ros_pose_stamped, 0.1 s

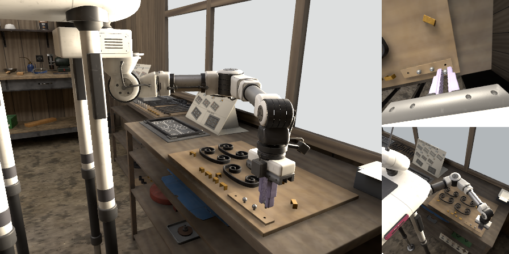R 438 -497 70, 1 0 -100, -2 -100 0, 12. Base. Camera -26 -930 434, 47 84 -28, 87 -49 1
pose: {position: {x: 0.4378, y: -0.4968, z: 0.0697}, orientation: {x: -1.000, y: 0.012, z: -0.004, w: 0.002}}
gripper: {position: 0.0117}
base: {forward: 0.0000, left: 0.0000, turn_left: 0.000}

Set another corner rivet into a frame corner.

pose: {position: {x: 0.4378, y: -0.4967, z: 0.0723}, orientation: {x: -1.000, y: 0.013, z: -0.005, w: 0.001}}
gripper: {position: 0.0000}
